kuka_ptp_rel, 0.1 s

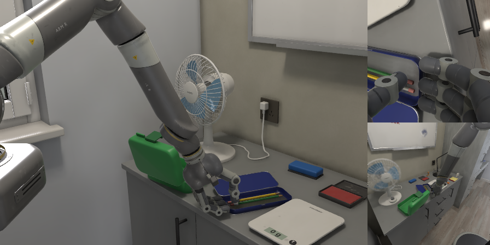R joints 24 59 -18 103 -29 -2 -114, 506 -432 26, 17 -39 -91, -36 83 -42, 16, tips 0 -43 176, 30 -4 167, 0 -4 167, -30 -4 167. Torso joints 850. Camera -571 -473 634, 94 12 -31, 12 -99 -4

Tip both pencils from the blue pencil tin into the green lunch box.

PTP_REL {A1 -0.06, A2 0.50, A3 -0.09, A4 -0.27, A5 0.12, A6 -0.25, A7 0.19}
GRIP(15.8)
